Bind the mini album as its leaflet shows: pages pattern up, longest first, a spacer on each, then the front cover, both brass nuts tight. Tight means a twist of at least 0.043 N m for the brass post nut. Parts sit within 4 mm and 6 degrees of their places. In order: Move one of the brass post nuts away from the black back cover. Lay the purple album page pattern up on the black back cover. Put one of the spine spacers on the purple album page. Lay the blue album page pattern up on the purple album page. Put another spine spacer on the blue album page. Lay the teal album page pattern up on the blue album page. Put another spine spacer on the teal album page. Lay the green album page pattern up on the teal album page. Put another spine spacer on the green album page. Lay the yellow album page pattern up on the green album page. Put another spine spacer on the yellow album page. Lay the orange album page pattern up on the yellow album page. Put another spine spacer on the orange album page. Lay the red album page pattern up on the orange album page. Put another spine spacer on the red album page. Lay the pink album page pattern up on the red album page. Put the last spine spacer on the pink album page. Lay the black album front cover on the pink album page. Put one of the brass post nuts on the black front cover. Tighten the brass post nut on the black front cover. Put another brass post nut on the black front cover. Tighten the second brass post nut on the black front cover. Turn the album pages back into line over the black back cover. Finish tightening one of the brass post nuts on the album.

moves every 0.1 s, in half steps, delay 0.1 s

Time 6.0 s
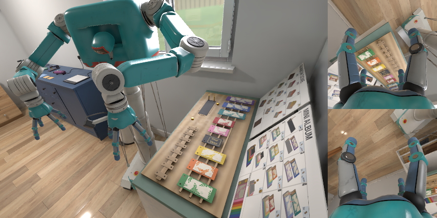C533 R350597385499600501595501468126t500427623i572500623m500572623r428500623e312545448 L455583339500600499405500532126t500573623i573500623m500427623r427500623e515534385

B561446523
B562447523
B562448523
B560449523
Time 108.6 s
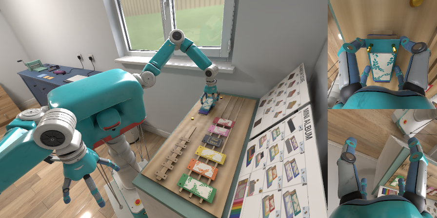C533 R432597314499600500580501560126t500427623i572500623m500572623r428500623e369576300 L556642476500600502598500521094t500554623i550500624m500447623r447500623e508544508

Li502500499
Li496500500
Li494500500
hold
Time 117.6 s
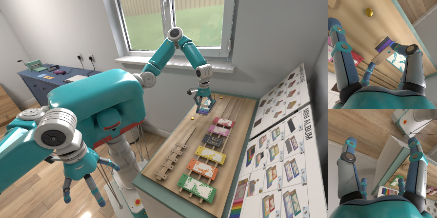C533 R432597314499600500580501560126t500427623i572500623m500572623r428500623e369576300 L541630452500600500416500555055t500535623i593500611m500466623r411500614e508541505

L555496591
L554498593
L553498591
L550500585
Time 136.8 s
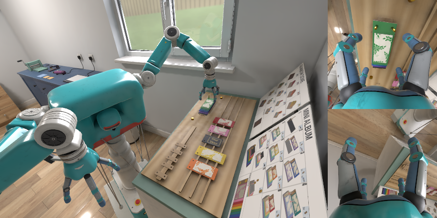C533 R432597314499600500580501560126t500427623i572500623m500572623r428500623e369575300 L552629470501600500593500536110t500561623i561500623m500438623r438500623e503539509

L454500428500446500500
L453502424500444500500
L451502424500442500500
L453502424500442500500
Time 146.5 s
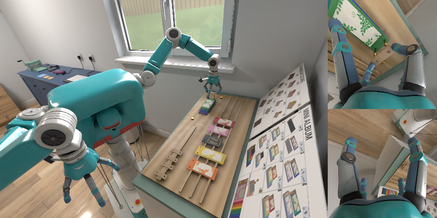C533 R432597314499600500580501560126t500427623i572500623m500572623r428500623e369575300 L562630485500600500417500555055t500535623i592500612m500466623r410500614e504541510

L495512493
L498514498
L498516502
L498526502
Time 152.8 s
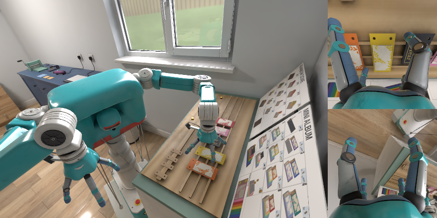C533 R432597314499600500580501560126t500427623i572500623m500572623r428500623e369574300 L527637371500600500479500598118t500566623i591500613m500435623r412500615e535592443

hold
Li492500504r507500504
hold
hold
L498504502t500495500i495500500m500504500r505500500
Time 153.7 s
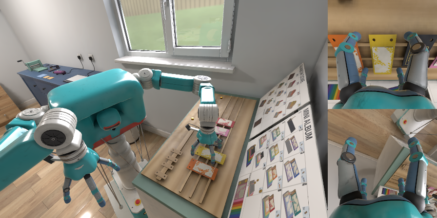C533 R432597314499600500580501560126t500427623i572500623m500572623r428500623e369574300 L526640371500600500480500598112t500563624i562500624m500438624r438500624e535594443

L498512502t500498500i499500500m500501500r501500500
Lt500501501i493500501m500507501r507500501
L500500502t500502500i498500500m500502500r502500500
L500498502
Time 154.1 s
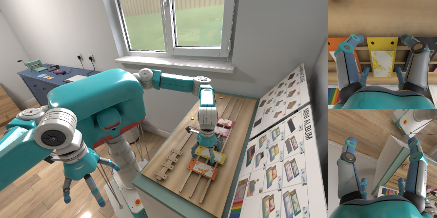C533 R432597314499600500580501560126t500427623i572500623m500572623r428500623e369574300 L526643371500600499480501598102t500558624i557500623m500443624r443500623e534595444

Lt500494500i494500500m500506500r506500500
Lt500496500i497500500m500503500r503500500
Lt500488500i496500500m500504500r504500500
Li496500500m500504500r504500500
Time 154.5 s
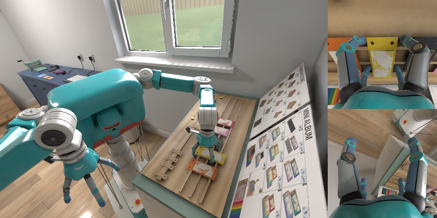C533 R432597314499600500580501560126t500427623i572500623m500572623r428500623e369574300 L527643371500600499480501598094t500555624i552500624m500448624r448500624e534595444

hold
Lt500503500i496500500m500504500r504500500
Li500500499m500500499r500500499
Lt500499500i495500500m500505500r505500500
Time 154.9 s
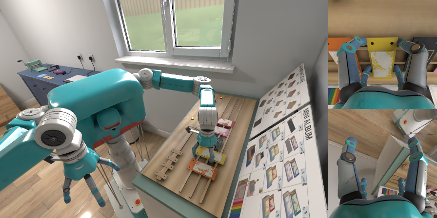C533 R432597314499600500580501560126t500427623i572500623m500572623r428500623e369574300 L526643371500600499480501598085t500549624i550500623m500451624r451500623e534595444

Li493500500m500507500r507500500
Lt500495500i492500500m500508500r509500500
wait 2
L500486502t500496499
L499476504
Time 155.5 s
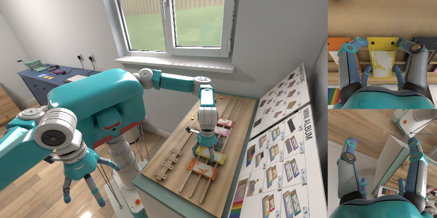C533 R432597314499600500580501560126t500427623i572500623m500572623r428500623e369574300 L526643371500600499480501598083t500549624i547500623m500452623r452500623e534595444

L503472519500508500500
L508474538500516502500
L516476565500528502500
L521480586500538500500
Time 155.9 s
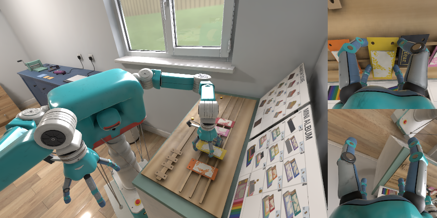C533 R432597314499600500580501560126t500427623i572500623m500572623r428500623e369574300 L528638377499600499488501599083t500549623i547500623m500452623r452500623e536593447

L524482597500542500500
L525482601500544500500
L527482603500544500500
L527482603500544502500
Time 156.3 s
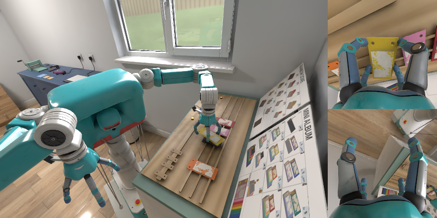C533 R432597314499600500580501560126t500427623i572500623m500572623r428500623e369574300 L533635397500600499520501598083t500549623i547500623m500452623r452500623e537587468

L527482603500544502500
L525482603500544500500
L525480603500544500500
L527480603502546500500
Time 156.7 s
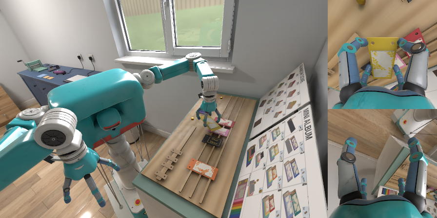C533 R432597314499600501580501560126t500427623i572500623m500572623r428500623e369574300 L539632419499600499550501586083t500549623i547500623m500452623r452500623e532575489

L527484603502546500500
L525488601500546500500
L527492603500546500500e434414536
L526494605500544500500e437430527
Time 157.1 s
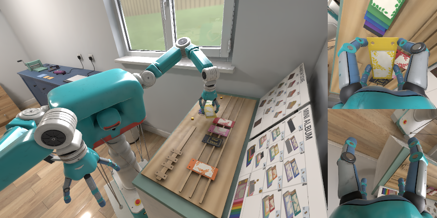C533 R432597314499600500580501560126t500427623i572500623m500572623r428500623e369574300 L545630441499600500576500565083t500549623i547500623m500452623r452500623e519555503

L527496603500544500500
L525498601500544500500
L524500593500542500500
L518498578500534500500
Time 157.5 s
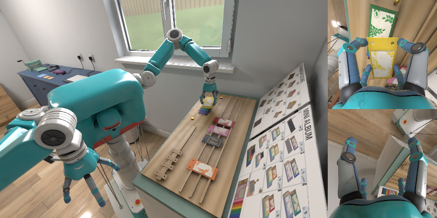C533 R432597314499600500580501560126t500427623i572500623m500572623r428500623e369575300 L551630463499600500593500538083t500549623i547500623m500452623r452500623e507543508

L514498555500524500500
L507498533502516500500
L503498517
hold
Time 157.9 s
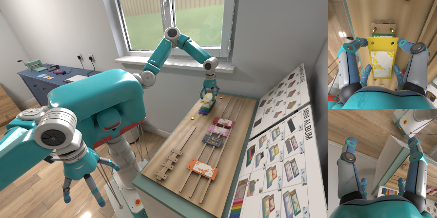C533 R432597314499600500580501560126t500427623i572500623m500572623r428500623e369575300 L554630473499600501598501522083t500549623i547500623m500452623r452500623e503540510

hold
hold
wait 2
L498498500498500500500
hold
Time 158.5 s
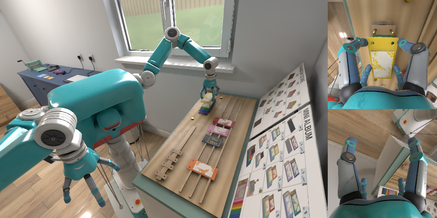C533 R432597314499600500580501560126t500427623i572500623m500572623r428500623e369575300 L554630473499600501598500522083t500549623i547500623m500452623r452500623e503540510

hold
L507500509
L511504518500502500500
L509508518
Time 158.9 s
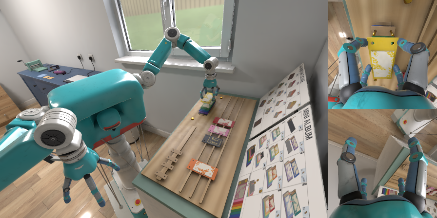C533 R432597314499600500580501560126t500427623i572500623m500572623r428500623e369575300 L555630475500600500598500522083t500549623i547500623m500452623r452500623e503540510

L506510511
L503514507
L502518502500500498500
L500522502
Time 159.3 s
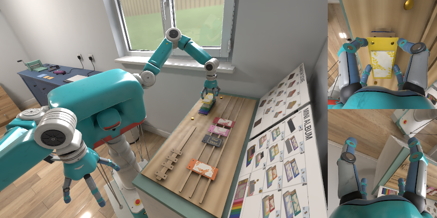C533 R432597314499600500580501560126t500427623i572500623m500572623r428500623e369575300 L556633477499600500598501521083t500549623i547500623m500452623r452500623e504541510

L498528502
L498530500i494499499m499507499r508499499
L500524502
L500512502t500494500i493500499m499509499r509499499
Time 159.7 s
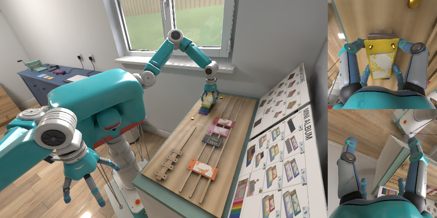C533 R432597314499600500580501560126t500427623i572500623m500572623r428500623e369575300 L556639476500600500598500521077t500547623i543500622m500456623r456500623e507543509

Lt500496500i496500501m499505500r506499500
Lt500499500i501500501m500499500r501500500
L498508502
Li500500501
Lm500501500
Lt500501500i501500500r499500500
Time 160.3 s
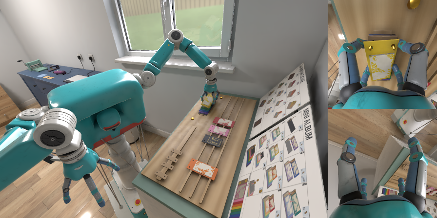C533 R432597314499600500580501560126t500427623i572500623m500572623r428500623e369575300 L556639476501600501598499521076t500546623i543500622m500456623r456500623e507544509

Lt500502500i502500500m500499500r498500500
Lt500503500i504500500m500498500r497500500
Lt500504500i506500501m500496500r495500500
Lt500509500i513500502m500490500r489500500
Lt500507500i515500502r492500500
Lt500503500i516500502m500494500
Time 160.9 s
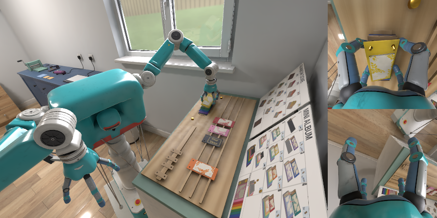C533 R432597314499600500580501560126t500427623i572500623m500572623r428500623e369575300 L556640476501600501598499521086t500552623i544500621m500452623r451500623e507544509

Lt500499500r499500500
Li500500501
Li496500500
hold
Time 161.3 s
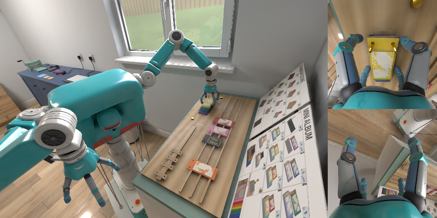C533 R432597314499600500580501560126t500427623i572500623m500572623r428500623e369575300 L556641476500600500598500521094t500554623i559500623m500447623r446500623e507544509

hold
Li499500500
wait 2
L500488500t500508500i507500500m500492500r492500500
L500474500
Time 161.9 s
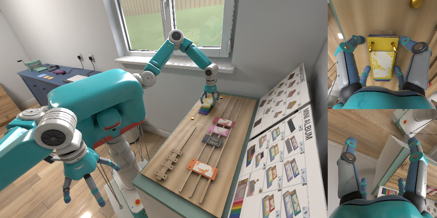C533 R432597314499600500580501560126t500427623i572500623m500572623r428500623e369575300 L556641476500600500598500521094t500554623i554500623m500447623r446500623e507544509

L500456500t500506500r494500500
L498446500500498500500m500497500
L491454491500492500500
L485470477500486500500
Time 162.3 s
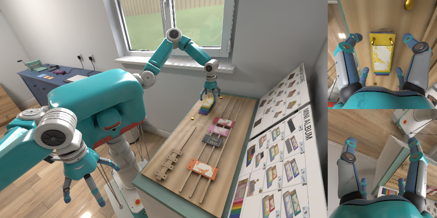C533 R432597314499600500580501560126t500427623i572500623m500572623r428500623e369575300 L556633476500600500598500522109t500562623i561500623m500439623r439500623e504541510

L474484458500472502500
L461494439500458500500
L453500426500450500500
L448500419498446500500
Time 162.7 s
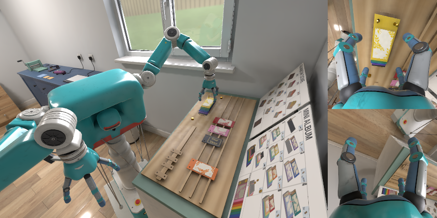C533 R432597314499600500580501560126t500427623i572500623m500572623r428500623e369575300 L550629468500600500591500541110t500562623i561500623m500438623r439500623e503539509

L448500417498444500500
L448502417500442500500
L446506415500442500500
L446506415500442500500
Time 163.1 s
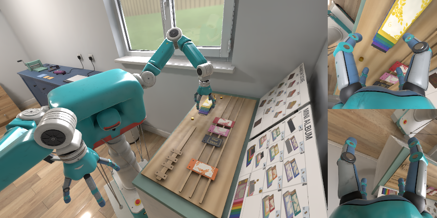C533 R432597314499600500580501560126t500427623i572500623m500572623r428500623e369575300 L539629450500600500568500573110t500562623i561500623m500438623r439500623e508542506

L446506417500442500500
L446508417500442500500
L448508415498442500500
L448508415498442500500
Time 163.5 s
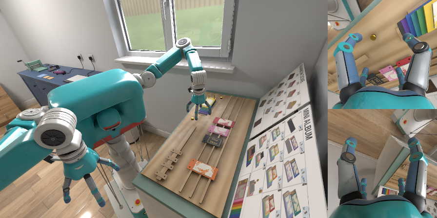C533 R432597314499600500580501560126t500427623i572500623m500572623r428500623e369575300 L528631432500600501532499595110t500562623i561500623m500438623r439500623e522559501

L446506417500444500500e556606413
L446506417500444500500
L446508417500444500500
L446508417500442500500
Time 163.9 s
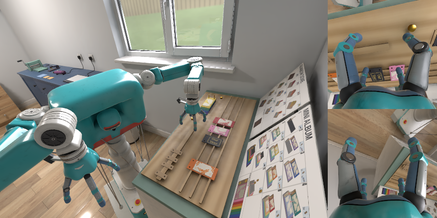C533 R432597314499600500580501560126t500427623i572500623m500572623r428500623e369575300 L517633414500600500491500600110t500562623i561500623m500438623r439500623e534583484

L446506417500442500500
L446506417500442498500
L446508419500444498500e496512394
L448508419498444500500e489506401
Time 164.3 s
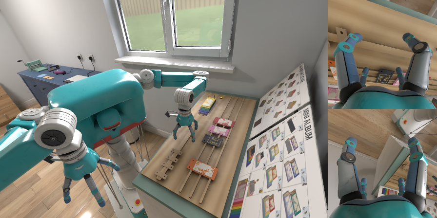C533 R432597314499600500580501560126t500427623i572500623m500572623r428500623e369575300 L505635396500600500450500587110t500562623i561500623m500438623r439500623e537595459

L454504428498450500500e485506415
L461504439500458500500e485492427
L472502457500470500500e490486450
L482500475498482500500
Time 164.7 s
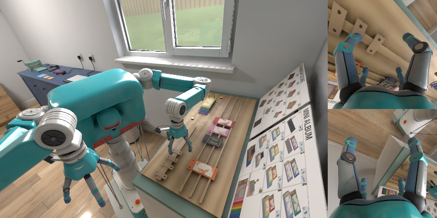C533 R432597314499600500580501560126t500427623i572500623m500572623r428500623e369574300 L495637380500600501422500563110t500562623i561500623m500438623r439500623e534594440

L491498491498492500500
hold
hold
Li501500500
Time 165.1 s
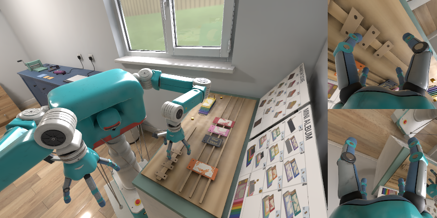C533 R432597314499600500580501560126t500427623i572500623m500572623r428500623e369575300 L493637376500600500417500556110t500562623i561500623m500438623r439500623e533594436

Lt500502500i506500500m500498500r494500500
Lt500505501i516500497m500495501r484500497
Lt500508501i527500490m500492501r473500490
Lt500508500i526500487m500492500r475500488
Li517500490r483500490
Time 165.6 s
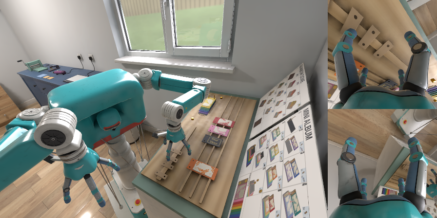C533 R432597314499600500580501560126t500427623i572500623m500572623r428500623e369575300 L493637376500600500417500556121t500567624i577500620m500433624r423500620e533594436

hold
Lt500501500i503500498m500499500
Li503500498r498500499
L498498502t500496500i503500498m500505500r497500498
L498506502500498500500t500488500m500512500
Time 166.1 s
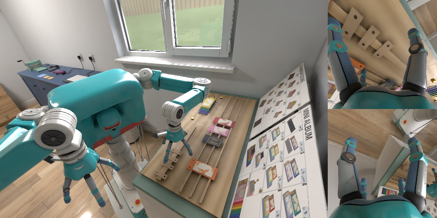C533 R432597314499600500580501560126t500427623i572500623m500572623r428500623e369575300 L493637376500600500417500556126t500573623i594500610m500427623r406500610e533594436

L498512502500496500500m500512500
L498518502500496500500t500490499m500511499
L498520502t500493500m500511500
L498518502t500494500m500511500
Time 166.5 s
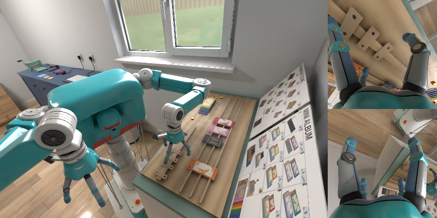C533 R432597314499600500580501560126t500427623i572500623m500572623r428500623e369575300 L493640376500600500416500555106t500560623i597500608m500441623r404500609e532595436

L498512502t500495500m500512500
Lt500494500m500510500
L500500502t500493500m500505500
Lt500492500m500503500
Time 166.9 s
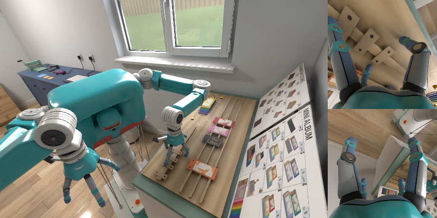C533 R432597314499600500580501560126t500427623i572500623m500572623r428500623e369575300 L493643376500600500416500554085t500553623i596500608m500454623r404500609e532597437

Lt500499500
Lt500502500i499500501m500505500r501500501
Lt500499500i499500500m500506500r499500500
Lt500489500m500511500
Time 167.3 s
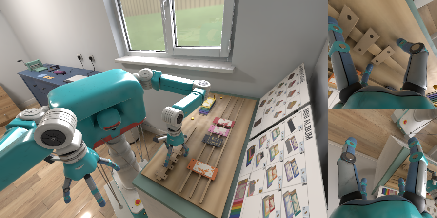C533 R432597314499600500580501560126t500427623i572500623m500572623r428500623e369575300 L493643376500600500416500554078t500548623i596500609m500457623r404500609e532597437

L498496500i501500499m500505500
Lt500488500m500505500
Lt500498499i502500498m500505499
Lt500498500i502500498m500502500
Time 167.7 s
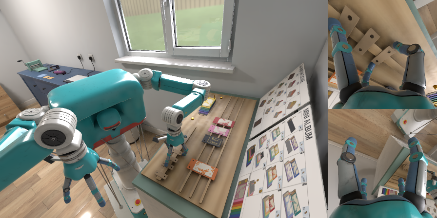C533 R432597314499600500580501560126t500427623i572500623m500572623r428500623e369575300 L493643376500600500416500554059t500537624i594500611m500465623r405500610e532597437

Lt500497499m500503499
Lt500495499i501500499r501500500
Lr501500501
Li500500499
